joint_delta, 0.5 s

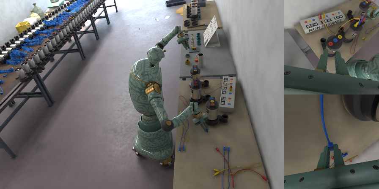R joints 42 67 -46 121 66 -115 -23, 482 -430 45, 38 -47 -80, 91 33 24, 12. L joints 86 79 -32 107 155 -110 16, 450 338 388, 37 -59 -72, -84 -54 1, 19. Torso joints 244. Base. Camera 231 -1660 1428, -13 78 -61, 99 3 -17

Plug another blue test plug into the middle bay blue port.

R668596581540962345683488 B500500500
